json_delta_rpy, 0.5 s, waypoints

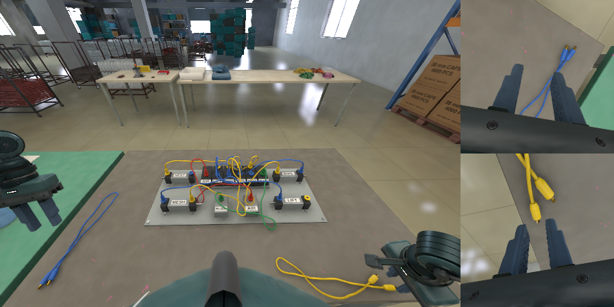R 204 -447 68, 0 -28 -96, 100 1 -1, 21. L 323 469 198, -34 -10 -94, -28 96 0, 34. Base. Head -2 39. Camera 115 -3 585, 78 -2 -63, -3 -100 0

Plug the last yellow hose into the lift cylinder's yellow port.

{"right": {"position": {"x": -1.5, "y": -4.7, "z": -38.6}, "rotation": {"roll": -28.9, "pitch": -0.1, "yaw": -1.0}}, "left": {"position": {"x": 0.4, "y": -0.3, "z": 0.1}}, "head": {"pan": 0.1, "tilt": 0.0}}
